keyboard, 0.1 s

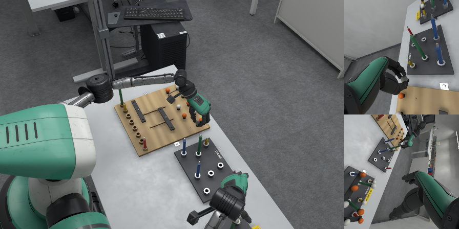R 204 883 396, 54 84 -4, -15 14 98, 96, tips 15 -12 123, 21 106 124, 4 106 125, -13 107 122, -28 104 102. L 117 1112 861, -1 100 0, -83 0 55, 13, tips 16 -32 124, 24 -61 125, 6 -60 126, -9 -41 58, -21 -41 53. Base. Camera 1211, 0 78 63, 100 -1 0

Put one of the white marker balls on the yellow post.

L> d9 r5 s15 x13 ring 0 -1 -1 little 0 -1 -1
